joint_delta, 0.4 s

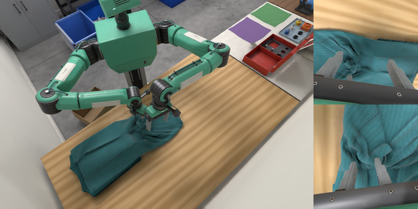R joints 105 27 -106 117 -82 77 -42, 468 -59 933, 0 0 -100, 77 63 0, 36. L joints 104 23 -85 90 97 -84 -90, 629 12 1094, 19 -21 -96, 33 -91 26, 90. Torso joints 578. Base. Camera 1004 -48 1900, -51 9 -86, 29 95 -7

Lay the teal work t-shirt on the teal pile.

R480428508451492498493500 B500500500
